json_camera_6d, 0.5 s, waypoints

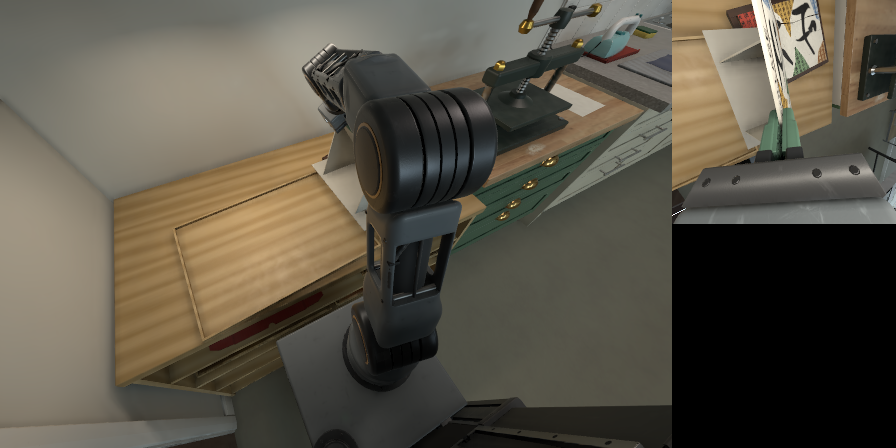R 38 -256 655, 29 13 95, 75 -65 -14, 3. Base. Head -27 54. Camera 666, 0 -59 -81
{"arm": {"position": [0.038, -0.256, 0.655], "rotation": [-0.599, -0.749, 0.283, 0.747, -0.650, -0.140], "gripper": 0.003}, "base": [0.000, 0.000, 0.000], "head": [-0.476, 0.943]}

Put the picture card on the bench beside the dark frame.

{"arm": {"position": [0.132, -0.259, 0.656], "rotation": [-0.022, -0.914, 0.406, 0.860, -0.224, -0.458], "gripper": 0.000}, "base": [0.000, 0.000, 0.000], "head": [-0.476, 0.942]}
